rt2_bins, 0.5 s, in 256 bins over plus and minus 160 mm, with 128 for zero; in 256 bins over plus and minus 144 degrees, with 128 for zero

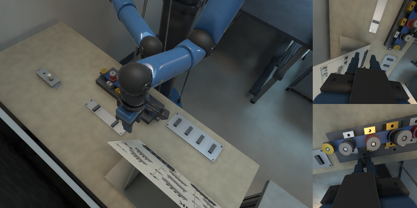R 283 23 883, 0 0 -100, -25 -97 0, 14. L 520 80 1001, 0 0 -100, -99 16 0, 34. Base. Camera 787 203 1588, -53 -12 -84, -41 90 13

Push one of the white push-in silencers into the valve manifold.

0 129 129 111 128 128 128 234 128 128 128 128 128 128 162 128 128 128
